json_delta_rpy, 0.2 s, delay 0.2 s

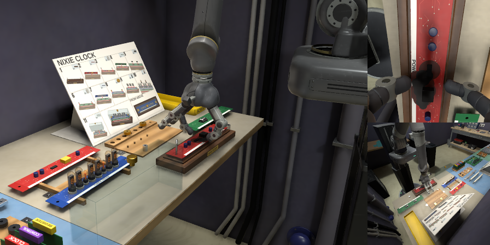R 418 -26 55, 0 0 -100, 97 -26 0, 50, tips 0 -39 164, 30 124 157, 0 34 162, -30 123 159. Base. Camera 135 1078 541, 27 -89 -36, -95 -30 3

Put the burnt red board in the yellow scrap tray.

{"arm": {"position": {"x": 0.1, "y": 0.1, "z": -0.7}, "grip": 0.34, "thumb": {"thumb_x": 0.0, "thumb_y": -0.1, "thumb_z": -1.2}, "middle": {"middle_x": 0.0, "middle_y": -1.2, "middle_z": -1.4}}}
